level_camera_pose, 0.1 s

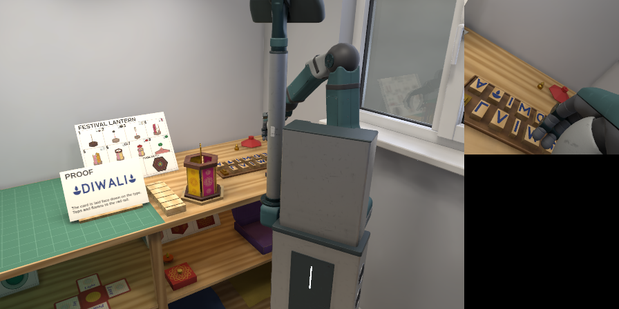R 146 526 1503, -12 99 4, -24 -7 97, 34, tips 15 22 124, 21 71 125, 5 71 125. Base. Camera 729, -1 37 93, 100 1 0
R536632626488599504476493597034t500500500i500500500m500500500 B500500500

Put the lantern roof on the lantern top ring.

R536632626488599504476493597035 B528502566
